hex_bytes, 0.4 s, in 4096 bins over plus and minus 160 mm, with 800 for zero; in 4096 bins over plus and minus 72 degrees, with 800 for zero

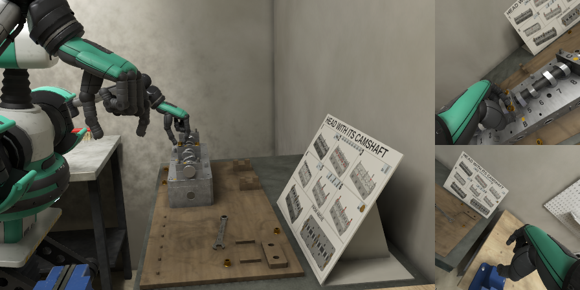R -151 125 590, 0 100 0, 100 0 7, 30, tips 15 16 125, 15 78 126, 6 44 74, -10 40 66, -22 39 59. L -140 327 1309, 5 100 0, -100 5 -6, 6, tips 16 -32 124, 16 -61 124, 7 -45 64, -10 -42 57, -22 -42 52. Base. Camera 1341, -1 26 97, 100 5 0

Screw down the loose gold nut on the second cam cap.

800800800800800800AEF8008008008008008008008008008008008008008008007FF8087FE7F87C5295EE28008008008008008008008008008008008007FD80D80A800800800
